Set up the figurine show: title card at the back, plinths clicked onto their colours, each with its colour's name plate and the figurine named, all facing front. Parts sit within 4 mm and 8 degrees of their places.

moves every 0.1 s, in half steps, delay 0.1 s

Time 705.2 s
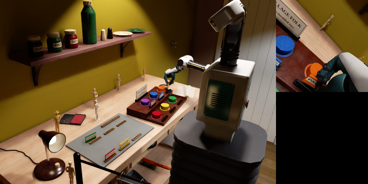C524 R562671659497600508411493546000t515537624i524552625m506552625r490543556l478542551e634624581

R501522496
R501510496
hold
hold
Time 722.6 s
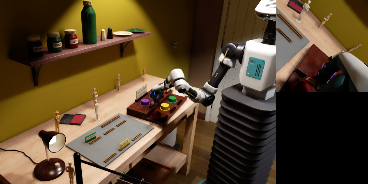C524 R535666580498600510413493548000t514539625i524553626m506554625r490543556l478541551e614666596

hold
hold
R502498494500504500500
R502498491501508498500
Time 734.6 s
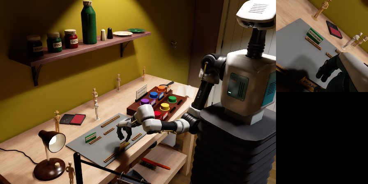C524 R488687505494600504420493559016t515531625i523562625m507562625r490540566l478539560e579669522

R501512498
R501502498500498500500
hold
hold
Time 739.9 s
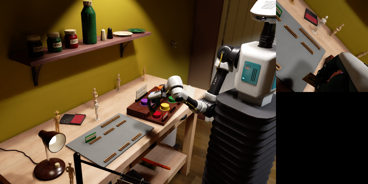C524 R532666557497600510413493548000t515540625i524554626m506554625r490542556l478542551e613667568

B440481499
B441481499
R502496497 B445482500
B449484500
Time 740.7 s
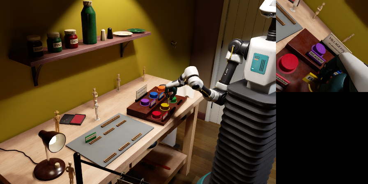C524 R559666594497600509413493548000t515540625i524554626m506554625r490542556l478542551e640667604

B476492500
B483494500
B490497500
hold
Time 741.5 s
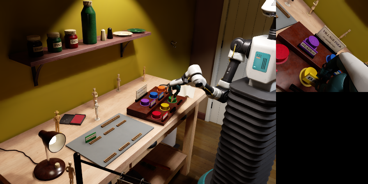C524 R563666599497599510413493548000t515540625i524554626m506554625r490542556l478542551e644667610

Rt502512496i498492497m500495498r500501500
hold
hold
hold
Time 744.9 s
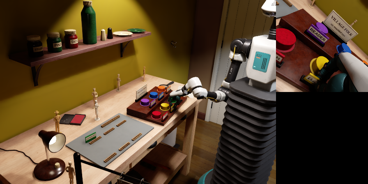C524 R565686601493600506414491551000t515539625i524554626m506555626r490543556l478542551e656671618

Rt500497500i500503500m500504500
Rt500495500i500505500m500506500
Rt500492500i500508500m500508500r500498503l501498504
Rt500494500i500506500m500505500r500497504l500499503
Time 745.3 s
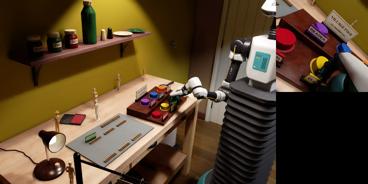C524 R565686601493600506414491551011t515534625i524559626m507561626r490543557l478541551e656671618

Ri500503500m500502500r500498507l501498506
hold
Rr500500504l500500503
Rt500501500r500500502l500500502
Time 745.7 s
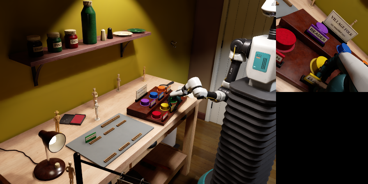C524 R565686601493600506414491551017t515531625i524563626m507563626r490540564l479539557e656671618

Rr500500502l500500502
R501496498r500500502
R501484498
R498468499
R488444496
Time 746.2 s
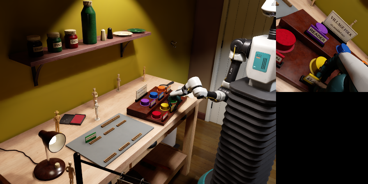C524 R565684601493600506415491551016t515532625i524563626m507563626r490540566l478539559e655670617

R476428491497500500500
R460424483
R450434479
R455452480498500499500
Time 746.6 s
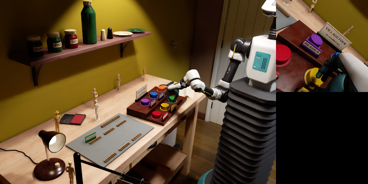C524 R558671598493600505415492551016t515532625i524563626m507563626r490540566l478539559e643667613

R468466485
R485482493
R497490498
hold
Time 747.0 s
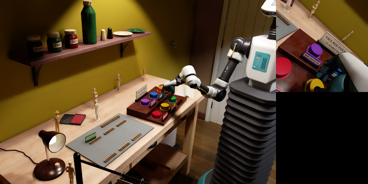C524 R553667597494600504414493551016t515532625i524563626m507563626r490540566l478539559e637664611

hold
hold
B501500500
B503501499
B507502498
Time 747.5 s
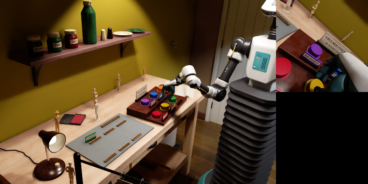C524 R553667597494600504414493551016t515532625i524563626m507563626r490540566l478539559e637665611

B512503498
B516503497
B520504496
B523506495
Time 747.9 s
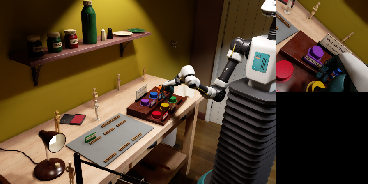C524 R550667594494600504415493552016t515532625i524563626m507563626r490540566l478539559e633665606

B526507495
B529507494
B533507493
B537508492
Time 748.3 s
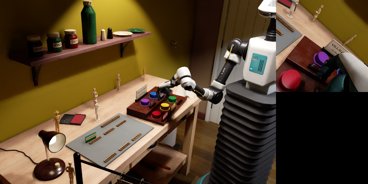C524 R542667587494600504416493553016t515532625i524563626m507563626r490540566l478539559e625665598

B539509492
B542510492
B544510491
B547511490
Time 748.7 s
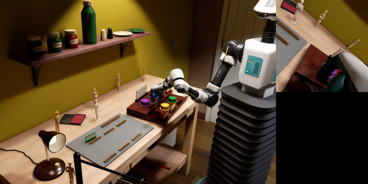C524 R530667578494600504417493555016t515532625i524563626m507563626r490540566l478539559e614665586

B549511490
B550511490
B551512489
B552512489
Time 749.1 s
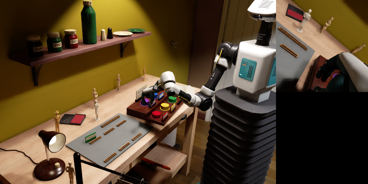C524 R516667567494600505419493558016t515532625i524563626m507563626r490540566l478539559e599665573

B554512489
B554512489
B553513489
B554513489
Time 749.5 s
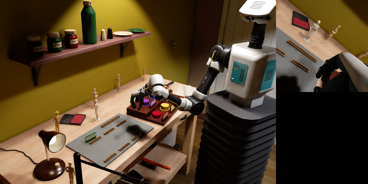C524 R499667556494600505421493560016t515532625i524563626m507563626r490540566l478539559e583665559

B554512489
B552512489
B551512490
B550511490
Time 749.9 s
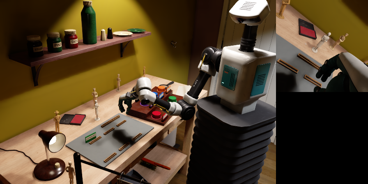C524 R483667545495600505423493563016t515532625i524563626m507563626r490540566l478539559e567665545

B548510490
B547511490
B545511491
B542510491
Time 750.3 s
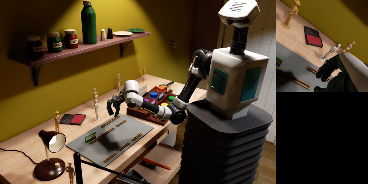C524 R468667536495600505425493565016t515532625i524563626m507563626r490540566l478539559e552665534

B540509492
B537508493
B533507493
B530507493
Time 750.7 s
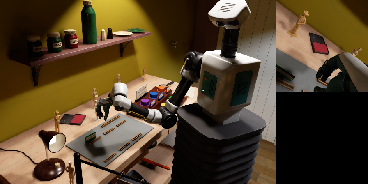C524 R455667528495600505426493567016t515532625i524563626m507563626r490540566l478539559e540665525

B526506494
B523506496
B519505497
B516504497
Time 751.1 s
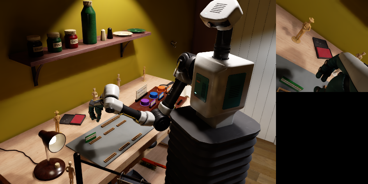C524 R447667524495600505427493568016t515532625i524563626m507563626r490540566l478539559e532665520

B512502497
B508502498
hold
hold
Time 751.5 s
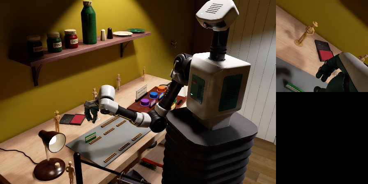C524 R444667522495600505428493569016t515532625i524563626m507563626r490540566l478539559e529665518

hold
hold
hold
R498516493
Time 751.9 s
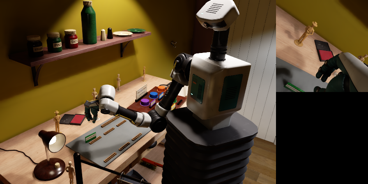C524 R444667522495600505428493569016t515532625i524563626m507563626r490540566l478539559e529665518

R496536489
R494564482500498500500
R490580480
R492584484500498500500
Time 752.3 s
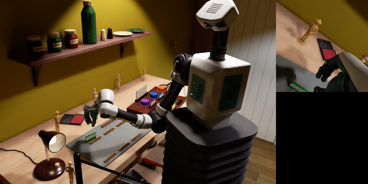C524 R443676520495600505427493568016t515532625i524563626m507563626r490540566l478539559e533666517

R496572489
R499552494
R501532496
R501512498
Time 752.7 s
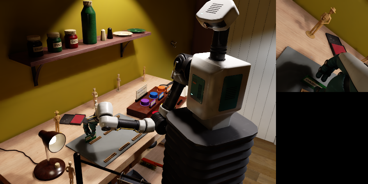C524 R441689518495600505427493568016t515532625i524563626m507563626r490540566l478539559e537667517

hold
hold
Rt500506500i500494500m500494500
hold
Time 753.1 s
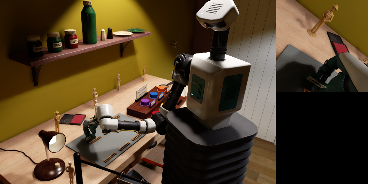C524 R441690518495600505427493568014t515533625i524561626m507562626r490540566l478539559e537667517

Rt500506500i500494500m500494500
Rt500506500i500494500m500494500
Rt500506500i500494500m500494500
Rt500504499i499498499m499498499
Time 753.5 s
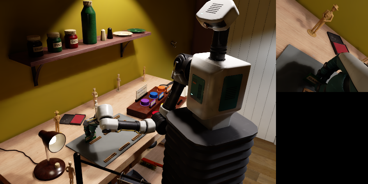C524 R441690518495600505427493568001t515538626i524555626m507555626r490540566l478539559e537667517

Rt501509496i499497498m499497497r500500498l501500499
Rt501512495i499496498m499496497r500500497l501500497
R501496498i499495498
R501486498i499494498m500494498r500500497
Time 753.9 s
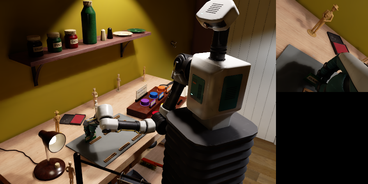C524 R441690518495600505427493568000t515540624i524555626m506555625r490540563l479539557e537667517

R502470501500498500500r500500497l500500498
R497444513501488498500l500500498
R492424529502478497500r500500497l500501498
R487404546505468497500
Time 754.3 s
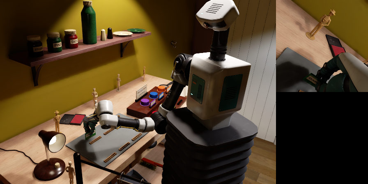C524 R441682521496600506422493563000t515540624i524554626m507554626r490540560l479540555e534667520

R485396554505464497500r500501497l500501498
R487398556505466497500
R489410550505470497500
R493432535504478498500r500501498l500501498
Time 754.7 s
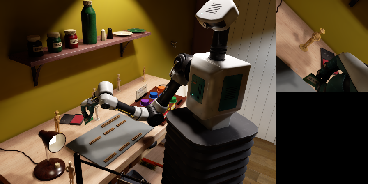C524 R438664531496600508410493544000t515540624i524554626m507554626r490541558l479541553e525662535

R495452522503484500500
R498474509503492500500
Rr499501499
R501496498500500500500
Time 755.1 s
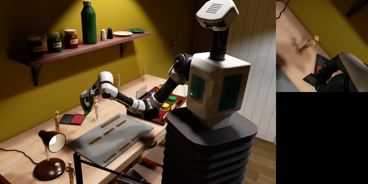C524 R437658534496599510407493537000t515540624i524554626m507554626r490542556l478542551e522660541

hold
hold
hold
B499500498
B498500492
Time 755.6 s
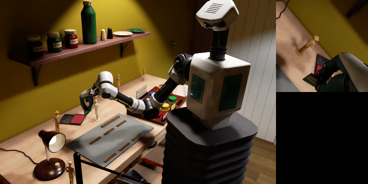C524 R437658535496599509407493537000t515540624i524554626m507554626r490542556l478542551e522659542

B496501482
B494501472
B492502463
B490502455
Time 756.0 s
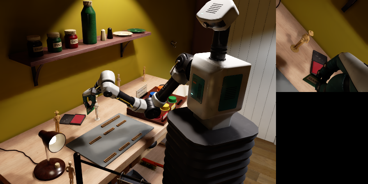C524 R442658544497599510410493542000t515540624i524554626m507554626r490542556l478542551e529660547

B488502446
B487503439
B486503433
B485504428
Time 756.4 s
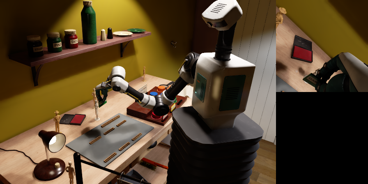C524 R458658567498600510418493556000t515540624i524554626m507554626r490542556l478542551e545660556

B484504423
B483504420
B482504418
B482504417
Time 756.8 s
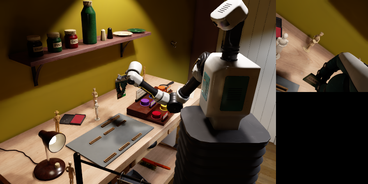C524 R487658594501600510433493574000t515540624i524554626m507554626r490542556l478542551e570660564

B482504415
B482504418
B483504421
B484504424
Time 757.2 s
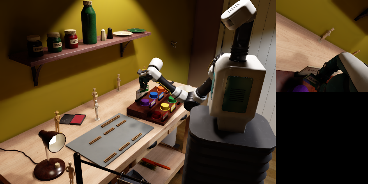C524 R524658615503600509453493588000t515540624i524554626m507554626r490542556l478542551e597660566

Rt502511497m499494497r500501500 B485504429
B486503434
B487503441
B489502448
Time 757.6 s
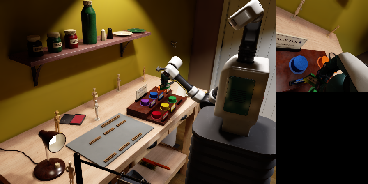C524 R558658625505600509472493596000t515540625i524554626m506554626r490543556l478542551e618659563

B491502456
B492501465
B494501474
B497501484
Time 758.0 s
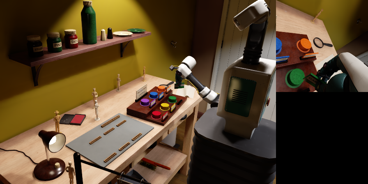C524 R579658628506600508483493598000t515540625i524554626m506554626r490543556l478542551e630659559

hold
hold
hold
hold
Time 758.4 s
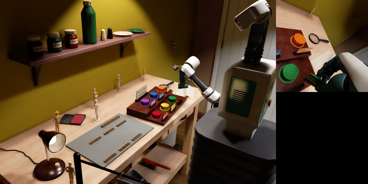C524 R582658629506599508485493599000t515540625i524554626m506554626r490543556l478542551e631659559

hold
hold
R500502497500494500500
R498508496500486500500
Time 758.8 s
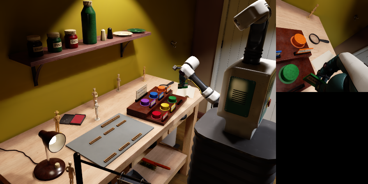C524 R582658629506600508485493599000t515540625i524554626m506554626r490543556l478542551e631660559

R498518499500476500500
R498522499500468500500
R500526500500462500500
R498528499500460500500
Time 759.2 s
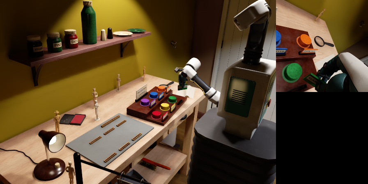C524 R582662629505600509469493595000t515540625i524554626m506554626r490543556l478542551e641659560

R498530499500462500500
R497530498500462500500
R497530498500462500500
R498528499500460500500
